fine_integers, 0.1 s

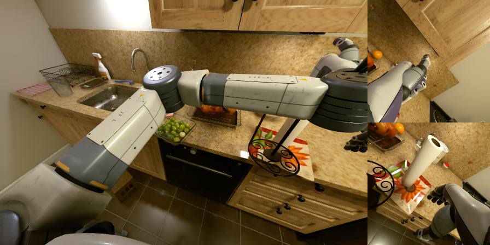R 490 -375 227, 0 0 -100, 100 -1 0, 74, tips 15 2 125, 21 91 126, 4 91 126, -12 92 122, -28 93 108. L 550 -255 451, 50 -87 0, -87 -50 0, 0, tips 54 -100 78, 23 -43 58, 4 -43 54, -13 -42 48, -29 -45 60. Base. Head 20 40. Camera 131 30 529, 72 26 -64, 34 -94 0
49011,-37517,22700,-22275,-22143,68,7438,1505,198,12484,2099,9134,12570,385,9136,12554,-1245,9197,12167,-2794,9311,10783,55049,-25472,45087,15809,-9107,15848,0,5378,-10033,7789,2317,-4320,5797,443,-4317,5369,-1254,-4217,4799,-2874,-4537,6044,0,0,0,3498,6984

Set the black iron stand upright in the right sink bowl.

48949,-37603,22707,-22276,-22142,50,7450,1514,194,12485,2101,9127,12589,382,9120,12552,-1248,9181,12167,-2722,9287,10724,54918,-25539,45142,15920,-9202,15779,0,5373,-10034,7796,2299,-4474,5708,485,-4550,5268,-1258,-4325,4637,-2877,-4539,6036,3,6436,0,3493,6986
